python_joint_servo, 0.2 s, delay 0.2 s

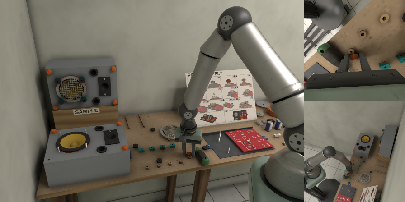R joints 38 44 9 125 -45 20 -79, 360 -220 18, -12 -9 -99, 99 0 -12, 28. Torso joints 566. Base. Camera 295 597 670, 26 -85 -45, -95 -31 4
arm.servo_j([0.658, 0.774, 0.151, 2.173, -0.780, 0.351, -1.370])
arm.gripper.move(0.028)
torso.move(0.566)
base.move(0.000, 0.000, 0.000)

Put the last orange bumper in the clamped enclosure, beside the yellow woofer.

arm.servo_j([0.657, 0.774, 0.149, 2.175, -0.776, 0.350, -1.365])
arm.gripper.move(0.000)
